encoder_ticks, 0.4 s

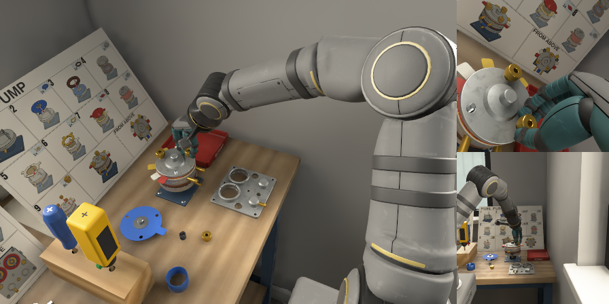R joints 83 36 58 106 -54 25 27, 477 -261 103, -3 0 -100, 92 -38 -3, 10, tips 12 28 104, 21 50 105, 5 52 105. Torso joints 573. Base. Camera 143 204 638, 33 -64 -69, -90 -43 -3
2992,2463,2705,3253,1429,2329,2351,10,12,28,104,21,50,105,5,52,105,573,0,0,2048

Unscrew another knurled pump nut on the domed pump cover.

3065,2881,2995,2979,1546,2732,1473,0,15,46,97,19,42,102,5,42,101,572,0,0,2048
